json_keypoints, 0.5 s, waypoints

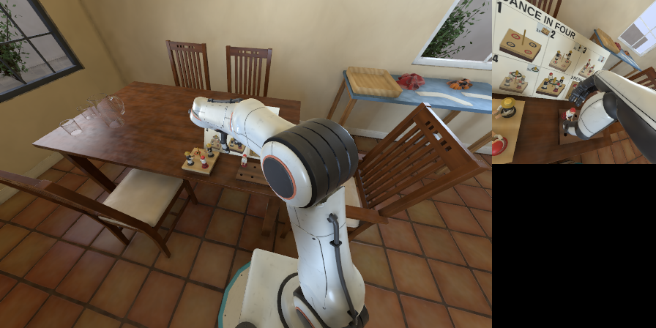R 580 383 933, 1 1 -100, 89 -46 0, 51, tips 21 30 177, 34 102 178, 9 102 178, -14 57 94, -30 56 84. Camera 17 177 1487, 64 16 -76, 24 -97 0
{"arm": {"points": [579.4, 381.0, 1053.3, 548.6, 398.8, 933.3, 611.5, 366.2, 933.2], "thumb": [20.9, 30.0, 177.1], "index": [33.8, 102.1, 178.2], "middle": [9.4, 102.4, 178.2], "ring": [-13.7, 57.0, 93.6], "little": [-30.2, 55.8, 84.1]}}

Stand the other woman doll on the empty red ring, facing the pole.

{"arm": {"points": [599.4, 330.1, 1014.9, 567.2, 346.1, 895.0, 631.1, 315.6, 894.7], "thumb": [21.0, 30.2, 177.1], "index": [33.7, 101.9, 178.1], "middle": [9.3, 102.4, 178.2], "ring": [-13.7, 57.9, 93.2], "little": [-29.9, 55.9, 83.4]}}
